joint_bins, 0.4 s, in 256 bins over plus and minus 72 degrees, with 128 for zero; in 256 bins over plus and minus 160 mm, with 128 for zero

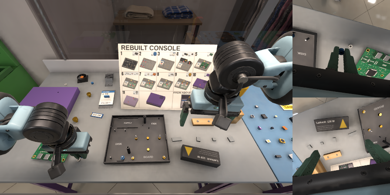R joints 119 46 -93 126 -83 89 -95, 377 -172 171, 0 -1 -100, 8 100 -1, 110. L joints 107 58 -104 138 76 -80 82, 321 225 56, 0 0 -100, -1 100 0, 13. Torso joints 458. Base. Head 0 48. Camera 161 0 524, 68 0 -74, 0 -100 0

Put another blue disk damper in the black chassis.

128 128 128 128 128 128 128 255 125 99 132 120 129 125 150 0 128 128 128 128 128 128
